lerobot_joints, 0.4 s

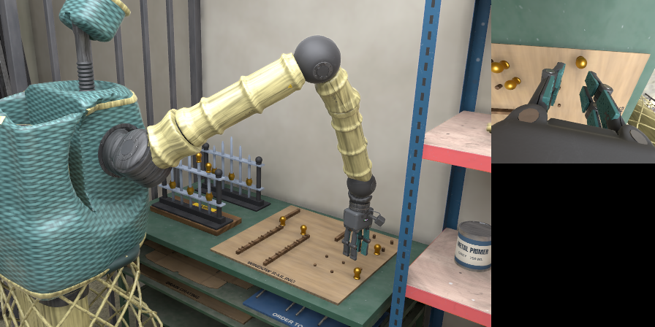R joints 139 41 -10 106 -46 -30 105, 622 -564 97, 1 1 -100, -99 16 -1, 39. Torso joints 774. Base. Camera -709 -1331 915, 69 65 -33, 69 -73 0
{"j1.pos": 138.6, "j2.pos": 40.8, "j3.pos": -9.9, "j4.pos": 105.9, "j5.pos": -46.2, "j6.pos": -29.9, "j7.pos": 105.0, "grip.pos": 35, "t1.pos": 774.5, "forward.pos": 0.0, "left.pos": 0.0, "turn_left.pos": 0.0}

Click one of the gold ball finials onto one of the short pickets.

{"j1.pos": 138.4, "j2.pos": 42.6, "j3.pos": -11.2, "j4.pos": 104.8, "j5.pos": -47.0, "j6.pos": -29.7, "j7.pos": 103.3, "grip.pos": 35, "t1.pos": 774.0, "forward.pos": 0.0, "left.pos": 0.0, "turn_left.pos": 0.0}
